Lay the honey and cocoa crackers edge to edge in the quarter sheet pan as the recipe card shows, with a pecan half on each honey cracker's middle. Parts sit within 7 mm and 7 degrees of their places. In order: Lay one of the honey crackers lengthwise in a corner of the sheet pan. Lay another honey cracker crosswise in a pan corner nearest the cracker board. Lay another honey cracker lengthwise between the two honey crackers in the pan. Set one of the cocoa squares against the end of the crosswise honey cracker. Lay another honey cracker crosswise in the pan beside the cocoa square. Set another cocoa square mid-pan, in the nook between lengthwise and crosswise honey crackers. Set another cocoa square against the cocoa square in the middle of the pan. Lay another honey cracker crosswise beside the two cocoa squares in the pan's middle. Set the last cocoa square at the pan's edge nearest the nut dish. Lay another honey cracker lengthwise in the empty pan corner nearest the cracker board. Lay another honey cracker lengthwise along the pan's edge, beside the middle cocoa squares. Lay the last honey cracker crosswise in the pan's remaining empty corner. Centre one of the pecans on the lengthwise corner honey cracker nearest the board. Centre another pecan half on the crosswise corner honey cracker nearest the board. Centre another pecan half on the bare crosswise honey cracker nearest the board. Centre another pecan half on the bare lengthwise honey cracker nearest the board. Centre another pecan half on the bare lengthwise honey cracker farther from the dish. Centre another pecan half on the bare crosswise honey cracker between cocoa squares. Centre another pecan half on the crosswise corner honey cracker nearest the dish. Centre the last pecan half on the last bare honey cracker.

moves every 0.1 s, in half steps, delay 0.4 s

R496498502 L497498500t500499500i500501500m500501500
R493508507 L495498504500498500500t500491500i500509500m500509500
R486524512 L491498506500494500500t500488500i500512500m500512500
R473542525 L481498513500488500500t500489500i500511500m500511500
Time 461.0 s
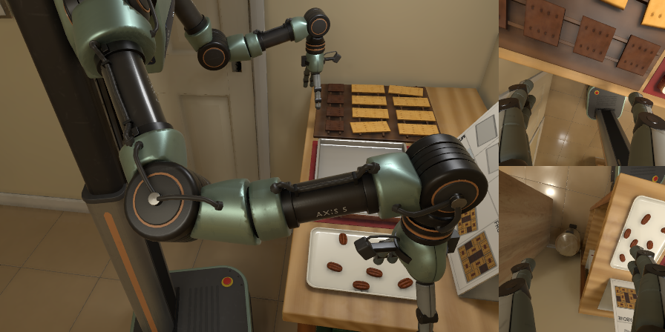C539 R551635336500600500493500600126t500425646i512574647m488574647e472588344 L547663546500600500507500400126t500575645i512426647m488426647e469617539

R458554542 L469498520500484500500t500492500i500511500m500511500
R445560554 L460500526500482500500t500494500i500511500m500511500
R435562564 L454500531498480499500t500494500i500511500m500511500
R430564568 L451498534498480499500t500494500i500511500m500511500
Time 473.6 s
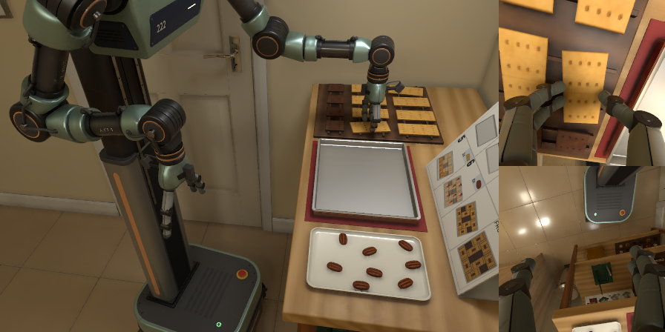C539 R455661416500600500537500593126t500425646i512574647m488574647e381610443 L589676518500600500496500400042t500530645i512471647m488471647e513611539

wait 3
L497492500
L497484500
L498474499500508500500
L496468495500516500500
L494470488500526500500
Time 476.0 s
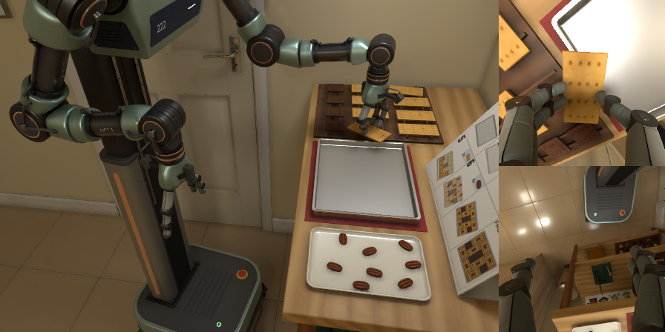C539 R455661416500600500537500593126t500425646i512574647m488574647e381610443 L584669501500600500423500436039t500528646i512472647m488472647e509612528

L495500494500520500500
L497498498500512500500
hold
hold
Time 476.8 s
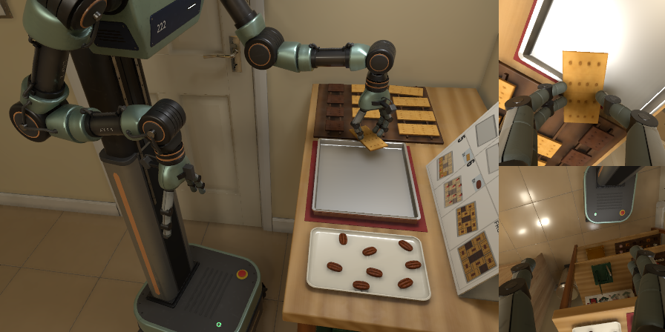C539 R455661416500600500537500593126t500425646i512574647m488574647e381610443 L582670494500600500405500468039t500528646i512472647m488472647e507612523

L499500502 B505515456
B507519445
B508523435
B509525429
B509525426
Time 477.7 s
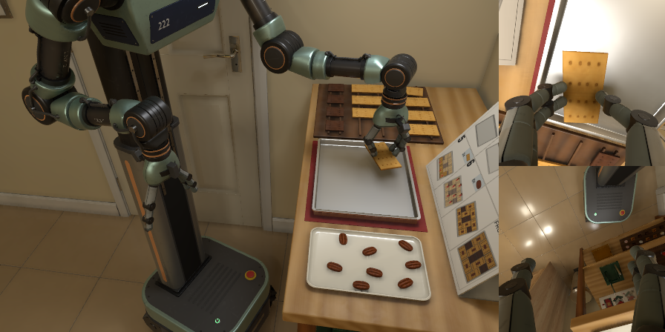C539 R446661420500600500556500583126t500425646i512574647m488574647e379610463 L587670470500600500401500489039t500528646i512472647m488472647e521612514

B505514460
B503508476
B501503490
hold
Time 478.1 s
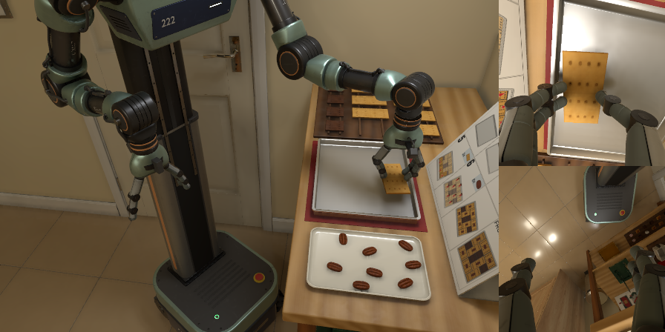C539 R438661426500600500572500569126t500425646i512574647m488574647e382610482 L586670445500600500400500510039t500528646i512472647m488472647e531612502

hold
hold
hold
hold
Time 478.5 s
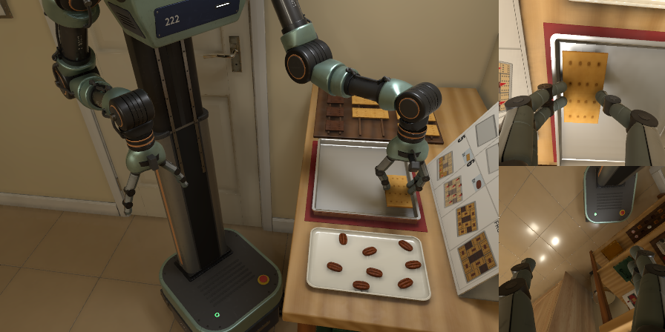C539 R436661429500600500577500563126t500425646i512574647m488574647e385610489 L586670436500600500402500518039t500528646i512472647m488472647e535612497

L495510494500502500500
L488520489
L489522492498502499500
L496520499
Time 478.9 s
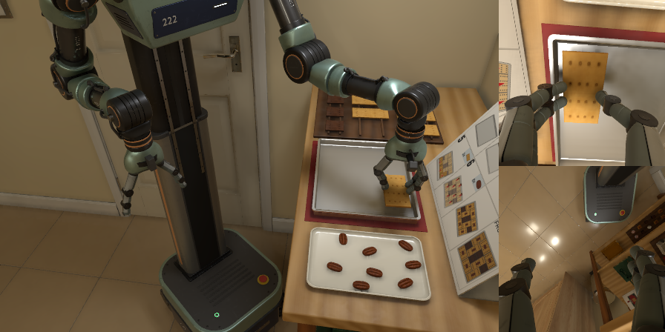C539 R436661429500600500577500563126t500425646i512574647m488574647e384610489 L585670436500600500402500518039t500528646i512472647m488472647e534612497

L498518499
L500516497
L500512497
L499510502t500494498
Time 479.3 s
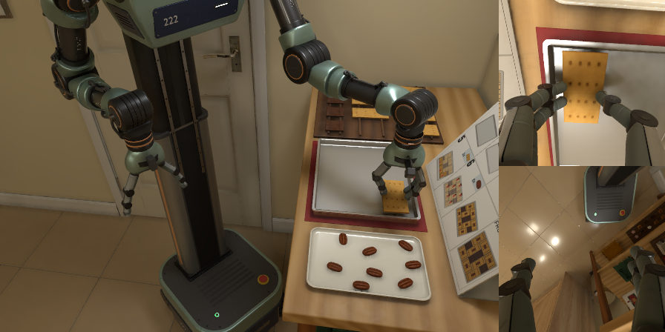C539 R436661429500600500577500563126t500425646i512574647m488574647e384610489 L584674434500600500402500519039t500528646i512472647m488472647e533612496

L499504502500500500500t500496499i500503500m500503500
L498500503t500501500i500500499m500500499
Lt500504500i500498500m500498500
Li500497500m500497500
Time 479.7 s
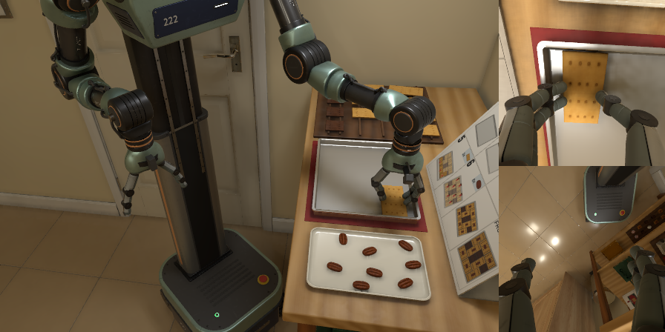C539 R436661429500600500577500563126t500425646i512574647m488574647e384610489 L583678434500600500402500519039t500528646i512472647m488472647e534612496

hold
hold
L492498501499500492500
L483494503497500483500
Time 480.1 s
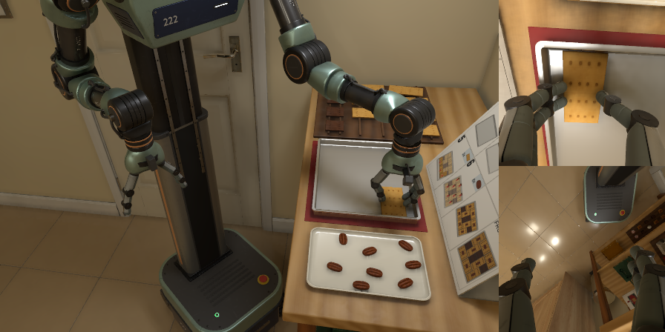C539 R436661429500600500577500563126t500425646i512574647m488574647e384610489 L583678434500600500402500519040t500529646i512472646m488472646e534612496

L482494504494500474500
L489494505494500467500
L499494502493500465500
L511492498493500468500
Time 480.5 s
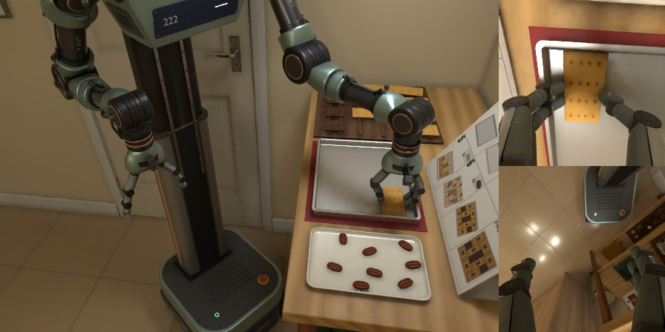C539 R436661429500600500577500563126t500425646i512574647m488574647e384610489 L583678434502600500402502519045t500532646i512469647m488469647e532612496

L520494497497500480500
L522496496
L522498496
L513500499
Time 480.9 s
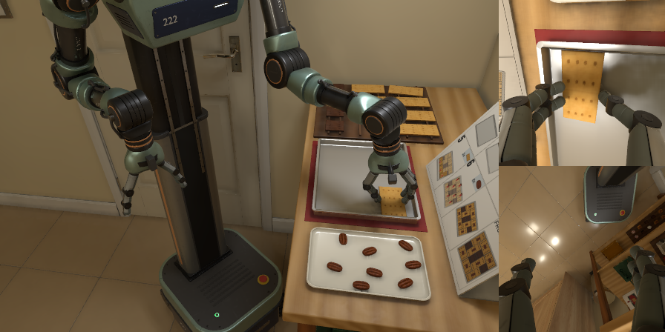C539 R436661429500600500577500563126t500425646i512574647m488574647e384610489 L582677434523597495405524518045t500532646i512469647m488469647e520618500

L504492501
L500488503
L499490502
hold
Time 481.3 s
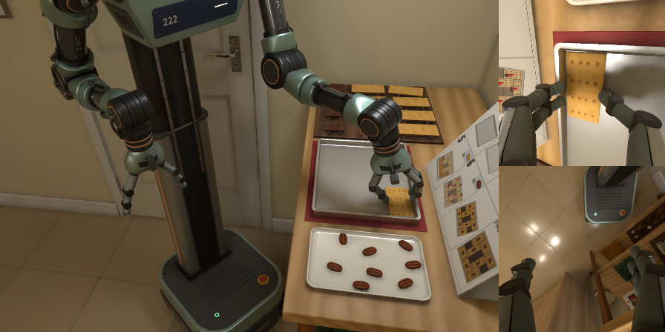C539 R436661429500600500577500563126t500425646i512574647m488574647e385610489 L586677433532595494407532518045t500532646i512469647m488469647e520618500

hold
hold
L499488502500500503500
L500476503501502508500
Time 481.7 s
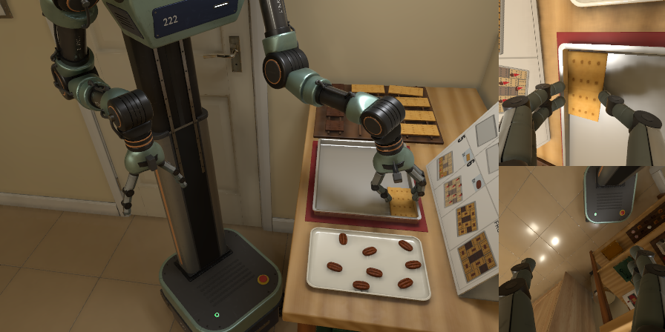C539 R436661429500600500577500563126t500425646i512574647m488574647e384610489 L587675433532595494407532518046t500532646i512469647m488469647e520617500

L506464512502506514500
L511460525505512521500
L520464548507522522500
L529470570507528522500
L535484589507530522500
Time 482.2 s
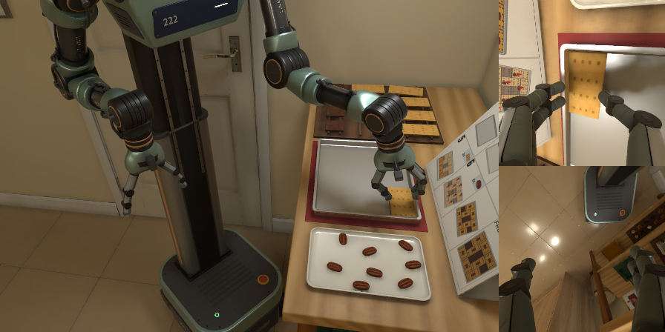C539 R436661429500600500577500563126t500425646i512574647m488574647e384610489 L587673433529595494406530519046t500532646i512469647m488469647e521617500

L540494599508530520500
L539498604507530517500
L541498605508530513500
L538498603505530506500
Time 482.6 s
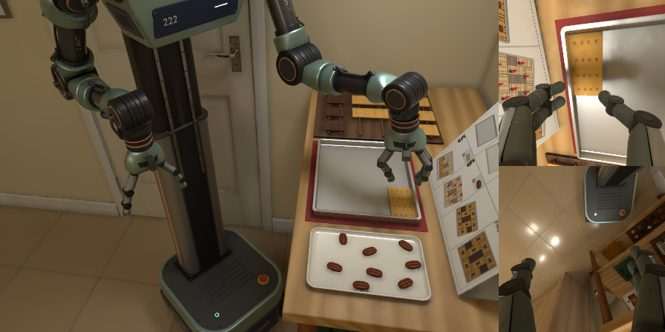C539 R436661429500600500577500563126t500425646i512574647m488574647e384610489 L591666442514599495407515533046t500532646i512469647m488469647e532617506

L539498604502532501500
L538498603500530500500
L538498605500530500500
L539498604500530500500
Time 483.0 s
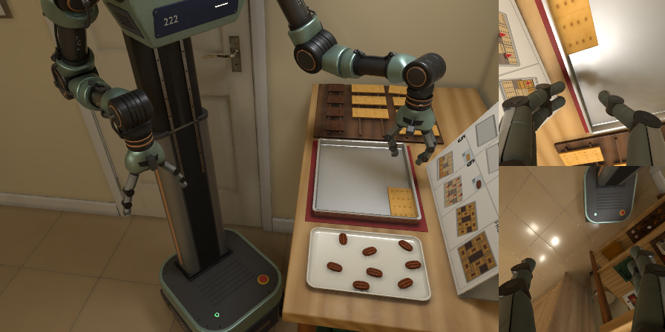C539 R436661429500600500577500563126t500425646i512574647m488574647e384610489 L599666463501600499415501553046t500532646i512469647m488469647e544615522

L539498601500532500500
L537498600500530500500
L536498601500530500500
L538498603500530500500
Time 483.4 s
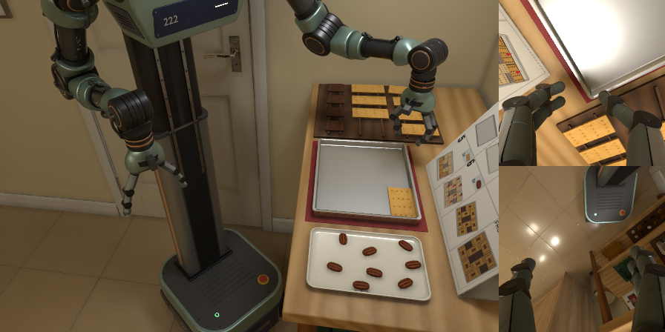C539 R436661429500600500577500563126t500425646i512574647m488574647e384610489 L607666485500600500430500571046t500532646i512469647m488469647e552610542

L538498603500530500500
L538498603500530500500
L536498601500530500500
L536498601500532500500
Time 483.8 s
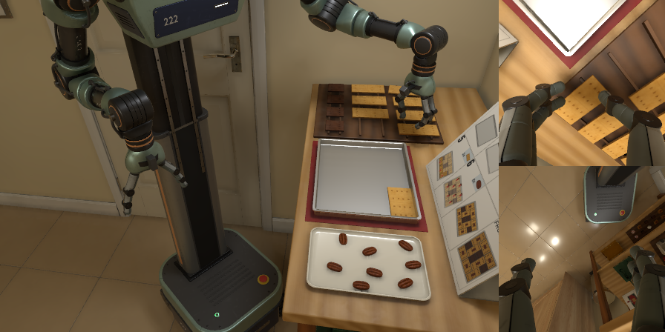C539 R436661429500600500577500563126t500425646i512574647m488574647e384610489 L616666507500600500448500585046t500532646i512469647m488469647e558599561

L537496600501532498500
L537496600501530498500
L538498603500530500500
L538498603500530500500
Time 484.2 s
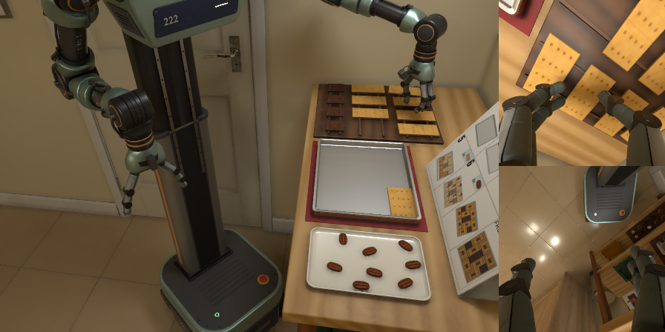C539 R436661429500600500577500563126t500425646i512574647m488574647e384610489 L624666528499600499468500595046t500532646i512469647m488469647e562585573

L537496600501532498500
L535498593501532498500
L529498577501530498500
L520498555500526500500
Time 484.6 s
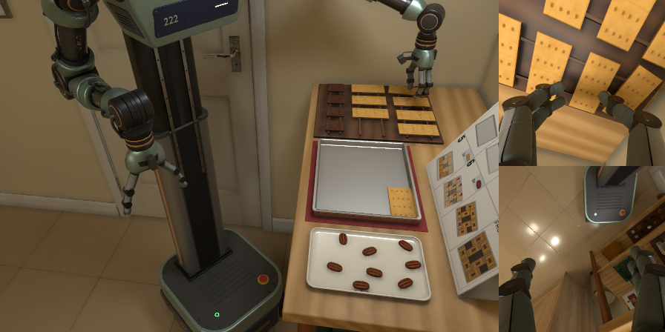C539 R436661429500600500577500563126t500425646i512574647m488574647e384610489 L633666550499600500490500599046t500532646i512469647m488469647e564576577

L510498534503520500500
L502498514
L498498506501504498500
hold
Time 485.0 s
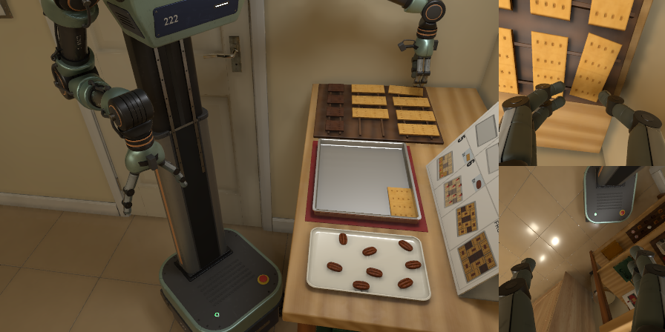C539 R436661429500600500577500563126t500425646i512574647m488574647e384610489 L640666569500600499511501599046t500532646i512469647m488469647e567577573

L497498500500500500500
hold
hold
L497496498
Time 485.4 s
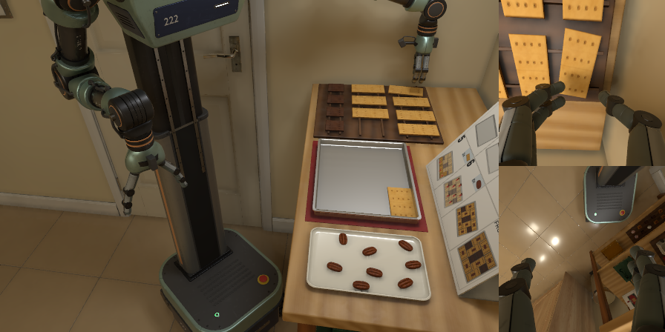C539 R436661429500600500577500563126t500425646i512574647m488574647e384610489 L642666574500600500520500598046t500532646i512469647m488469647e568578571

hold
L490502497500504500500
L476514495500512500500
L464524492500518500500
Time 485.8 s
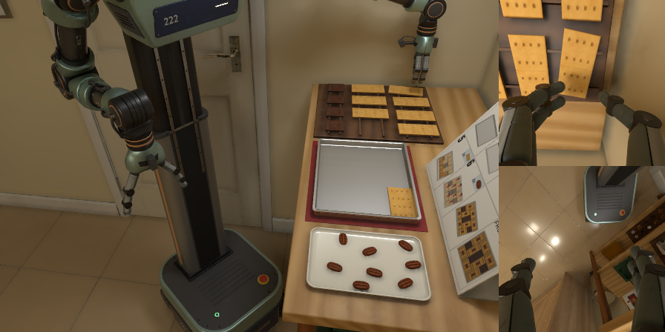C539 R436661429500600500577500563126t500425646i512574647m488574647e384610489 L642666574500600500520500598046t500532646i512469647m488469647e568578571

L460526491500520500500
L467522494500516500500
L482520497
L494518498
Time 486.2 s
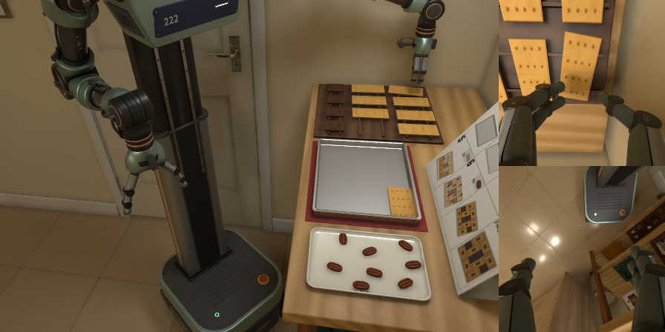C539 R436661429500600500577500563126t500425646i512574647m488574647e384610489 L640667573500600500524500597046t500532646i512469647m488469647e567578573

L498518499
L498514499
hold
hold
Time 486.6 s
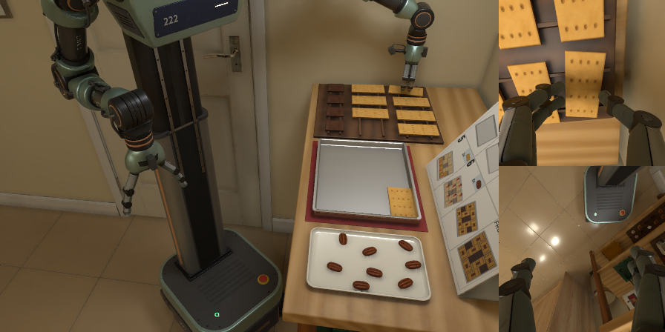C539 R436661429500600500577500563126t500425646i512574647m488574647e384610489 L634673572500600500535500594046t500532646i512469647m488469647e563578577

hold
Lt500492500i500508500m500508500
Lt500498500i500502500m500501500
Lt500494499i500504499m500504499
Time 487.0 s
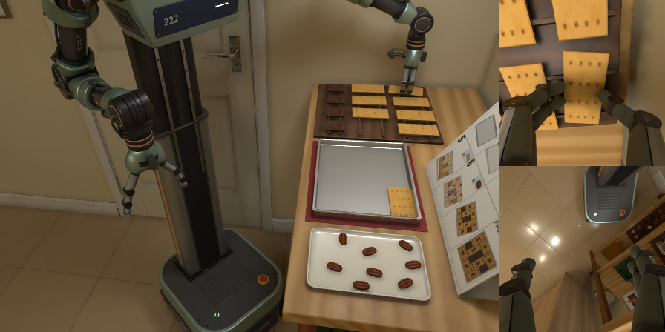C539 R436661429500600500577500563126t500425646i512574647m488574647e384610489 L634676572499600500534500594046t500532646i512469647m488469647e563581574

Lt500494498i500504499m500504499
Li500505499m500505499
hold
hold
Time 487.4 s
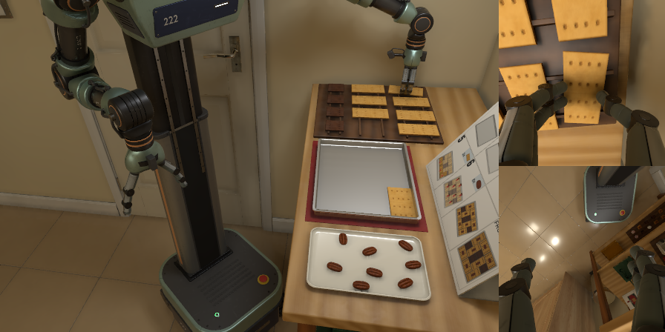C539 R436661429500600500577500563126t500425646i512574647m488574647e384610489 L634676572499600500534500594039t500529646i512472647m488472647e563581574

Lt500494499
hold
L497496498
L495496497
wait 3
L498490499
L498480499
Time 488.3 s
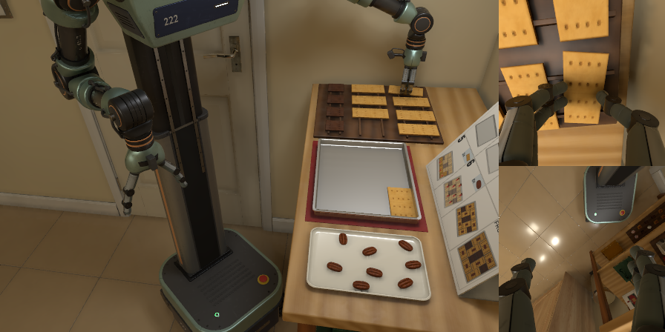C539 R436661429500600500577500563126t500425646i512574647m488574647e384610489 L634676572499600500534500594039t500529646i512472646m488472646e563581575

L495472489
L490468476500498500500
L481470455500496500500
L474476433500496500500
L466486412500496500500
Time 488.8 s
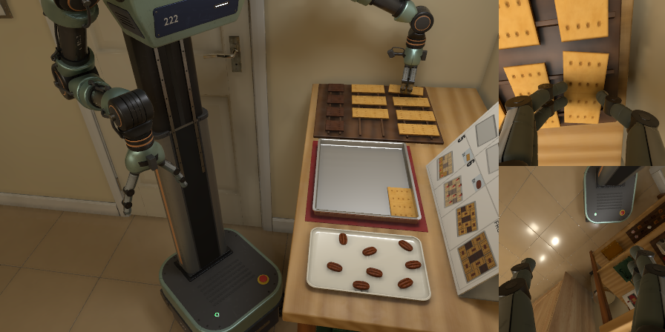C539 R436661429500600500577500563126t500425646i512574647m488574647e384610489 L634674572499600500534500594039t500529646i512472646m488472646e563579576

L461494403498496499500
L457496398498496499500
L457496401499496502500
L456498403499494502500
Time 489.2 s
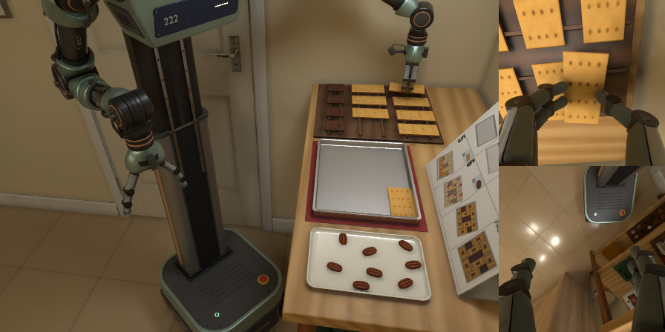C539 R436661429500600500577500563126t500425646i512574647m488574647e384610489 L631669563500600500533500595039t500529646i512472646m488472646e564572580

L455498404
L452498402500496500500
L452498405500496500500
L451498404500496500500
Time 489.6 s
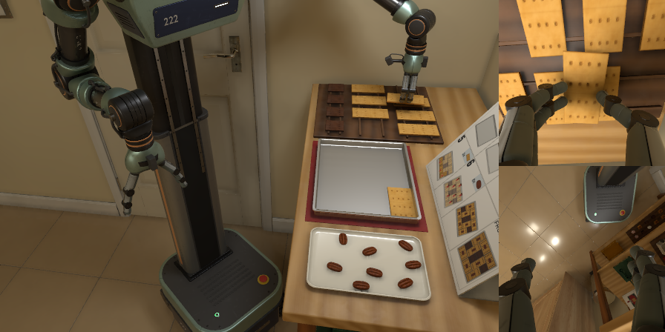C539 R436661429500600500577500563126t500425646i512574647m488574647e384610489 L623668542500600500530500595039t500529646i512472646m488472646e563574580

L448498404500496500500
L447500406500496500500
L444500409500496500500
L443504411500496500500
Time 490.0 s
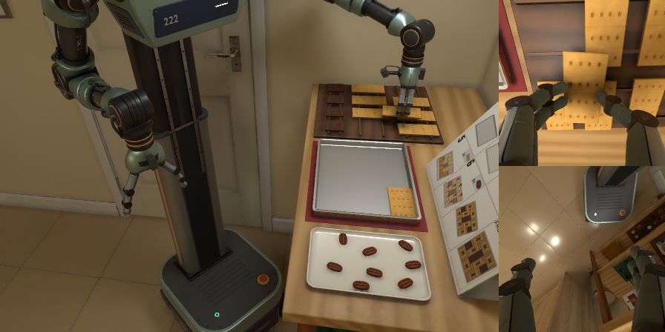C539 R436661429500600500577500563126t500425646i512574647m488574647e384610489 L613668522500600500526500596039t500529646i512472646m488472646e559587575

L443506411498496499500
L446508417500494500500
L453506432
L465504453500496500500
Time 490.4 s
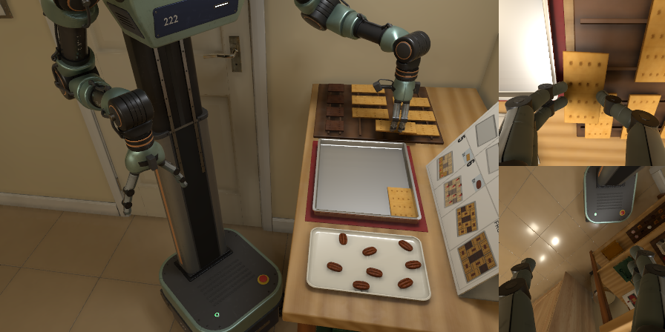C539 R436661429500600500577500563126t500425646i512574647m488574647e385610489 L603669502500600500524500597039t500529646i512472646m488472646e552603562

L478502472
L489502487
hold
hold
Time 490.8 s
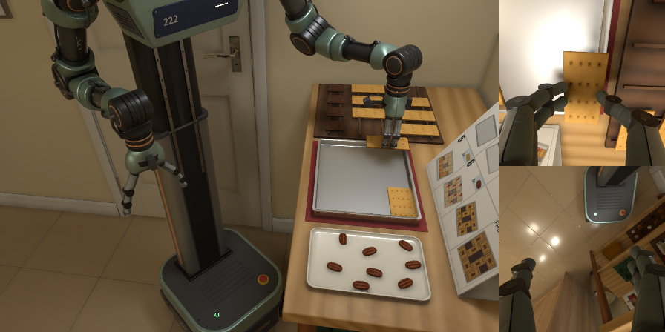C539 R436661429500600500577500563126t500425646i512574647m488574647e385610489 L592670485500600500520500598039t500529646i512472646m488472646e542615546

hold
hold
hold
L498498503
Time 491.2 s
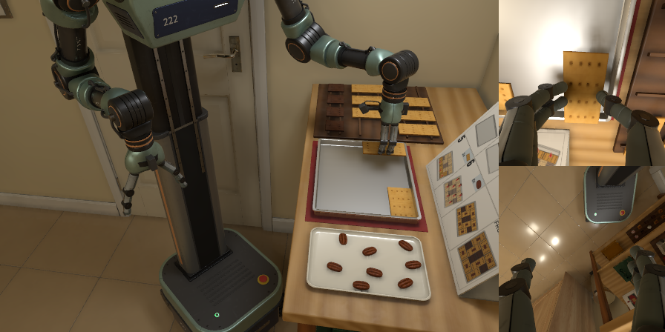C539 R436661429500600500577500563126t500425646i512574647m488574647e385610489 L589671481500600500519500598039t500529646i512472646m488472646e539617542

hold
hold
hold
L499506504
L500516507
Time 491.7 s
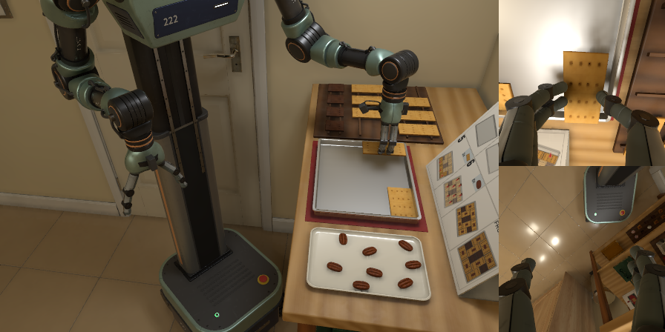C539 R436661429500600500577500563126t500425646i512574647m488574647e385610489 L589671481500600500519500598039t500529646i512472646m488472646e539617543

L500520507
L499520504
L499518502
L501514498
L501512498
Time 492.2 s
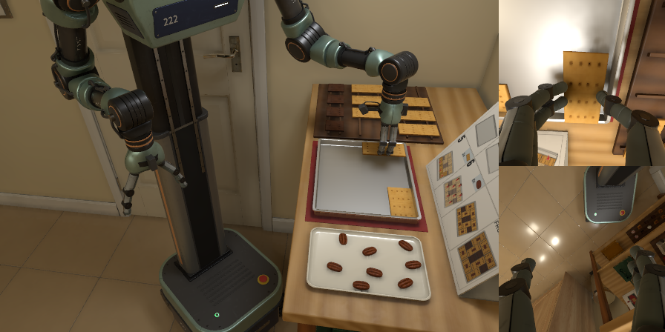C539 R436661429500600500577500563126t500425646i512574647m488574647e385610489 L589673482500600500519500598039t500529646i512472646m488472646e539617543

L500510500
Lt500496499i500503500m500503500
L499500502t500500499i500499500m500499500
Lt500503500i500497500m500497500
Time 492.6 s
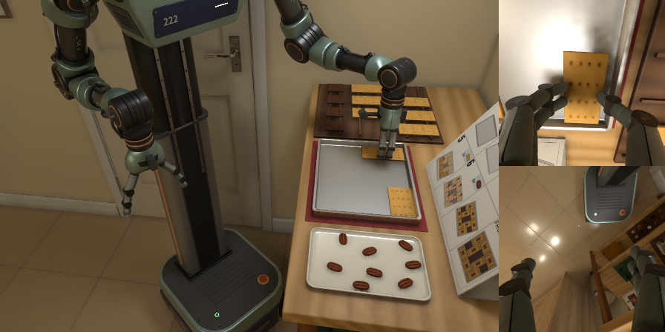C539 R436661429500600500577500563126t500425646i512574647m488574647e385610489 L590677482500600500519500598039t500529646i512472646m488472646e538617543

Lt500504500i500496500
Li500497500
Li500499500
L498496496507500497500
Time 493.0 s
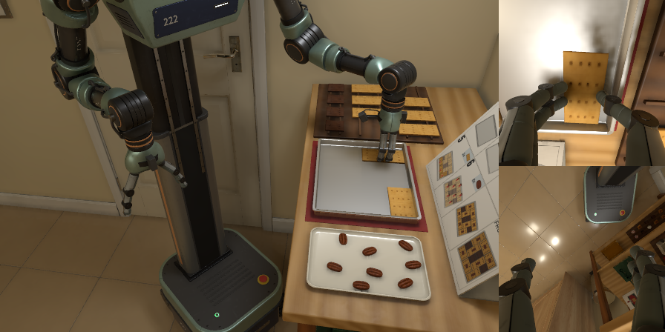C539 R436661429500600500577500563126t500425646i512574647m488574647e385610489 L590678482500600500519500598039t500529645i512472647m488472647e538617542

L497494490515500496500
L496494488526500494500
L499496492533500494500
L498494499536500494500
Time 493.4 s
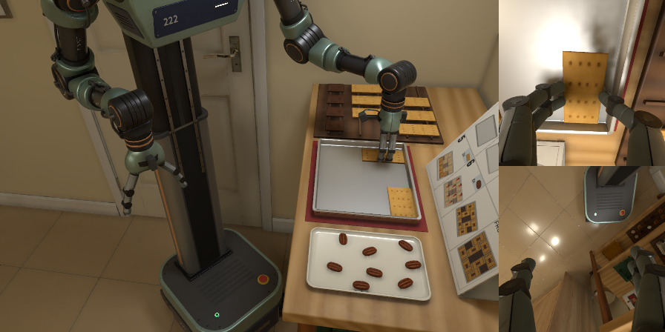C539 R436661429500600500577500563126t500425646i512574647m488574647e385610489 L590679482500600500519500598046t500532645i512469647m488470647e538617542

L498492506533500494500
L501494513521500495500
L500496517
L500498517
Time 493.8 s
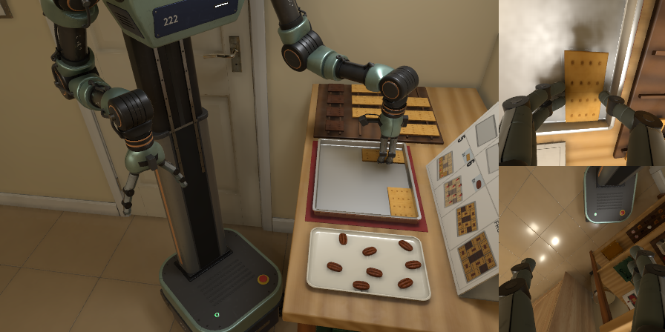C539 R436661429500600500577500563126t500425646i512574647m488574647e385610489 L590678481503599517519483597046t500532645i512469647m488470647e535619531

L501498513
L501492506
L499488502
hold
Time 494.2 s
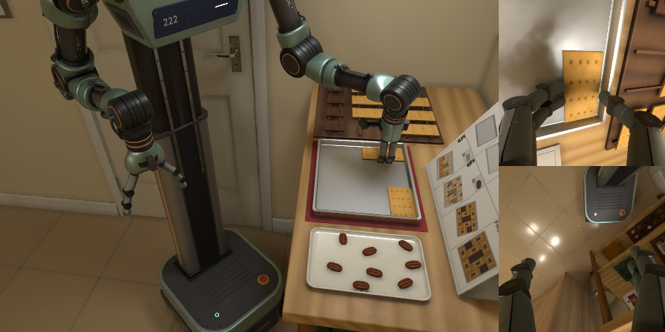C539 R436661429500600500577500563126t500425646i512574647m488574647e384610489 L590677483506594532518467593046t500532645i512469647m488469647e533620524

hold
hold
L499490502494500501500
L500482503489498502500
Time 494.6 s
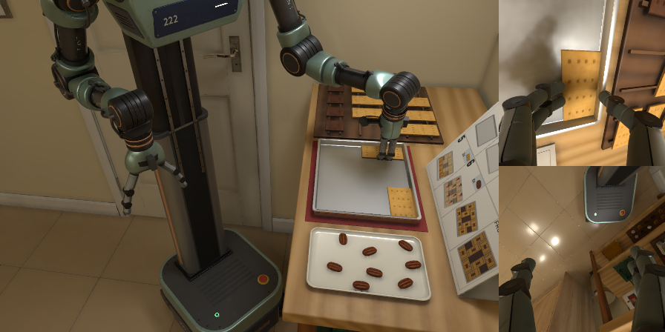C539 R436661429500600500577500563126t500425646i512574647m488574647e385610489 L590676485506594532518467593046t500532645i512469647m488469647e534620525

L505474513483498503500
L513470526480500503500
L528472544478500504500
L541478563478500504500
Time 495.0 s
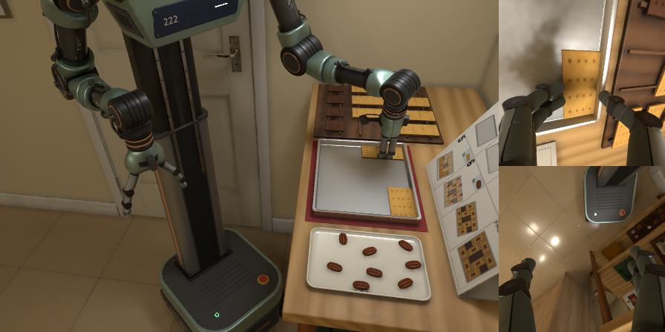C539 R436661429500600500577500563126t500425646i512574647m488574647e385610489 L590675484506595530518470594046t500532645i512469647m488469647e534620526

L553488581477500505500
L558494590478500507500
L560496592482500504500
L561496590486500502500
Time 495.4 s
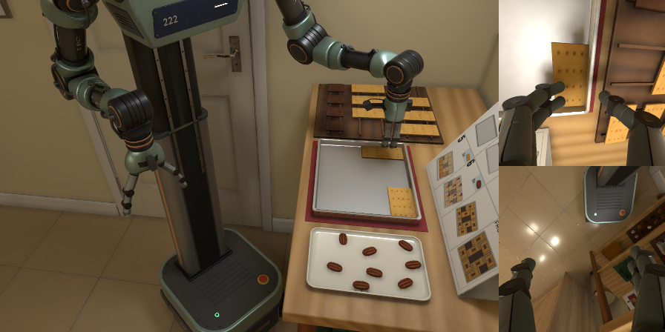C539 R436661429500600500577500563126t500425646i512574647m488574647e384610489 L595669491503599516518484597046t500532645i512469647m488469647e540617539

L558498588
L560498589
L560498589
L561498590
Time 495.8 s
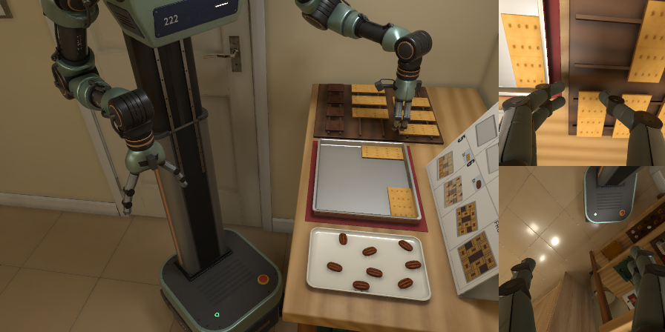C539 R436661429500600500577500563126t500425646i512574647m488574647e384610489 L607669509500600502519498598046t500532645i512469647m488469647e553601564

L560500589
L558502588
L552502579
L544502566
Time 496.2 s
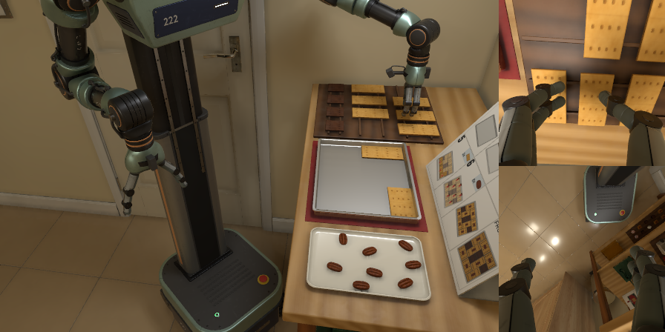C539 R436661429500600500577500563126t500425646i512574647m488574647e384610489 L620668528500600500519500598046t500532645i512469647m488469647e560587574

L531500549
L518500530
L507498515
hold
